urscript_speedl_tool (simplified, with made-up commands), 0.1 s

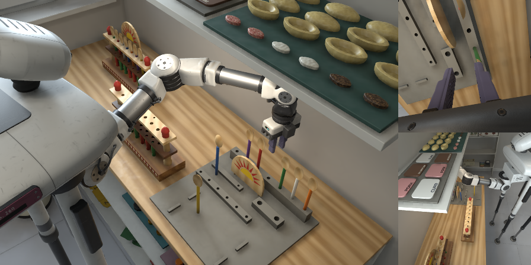R 250 848 830, 1 100 1, 85 -1 52, 29. Base. Camera 1101, 0 69 72, 100 0 0

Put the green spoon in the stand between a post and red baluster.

speedl(in_tool([-0.071, 0.053, 0.034, 0.05, -0.01, -0.20]), a=5)
rq_move(187)
set_base([0.000, 0.000, 0.00])
